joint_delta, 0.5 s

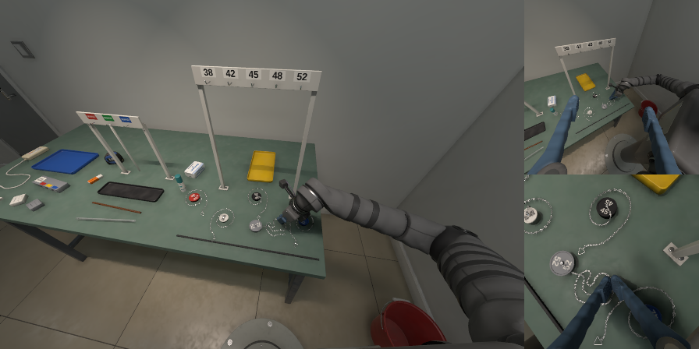R joints 47 41 -67 117 -158 91 -3, 483 -98 15, 27 26 -93, 69 -72 0, 0. L joints 106 72 -19 131 -85 114 -4, 238 221 588, 54 -61 -58, -76 -65 -3, 124. Camera 102 -3 631, 72 -3 -69, -4 -100 0

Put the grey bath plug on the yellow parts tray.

R535490504544483554540500
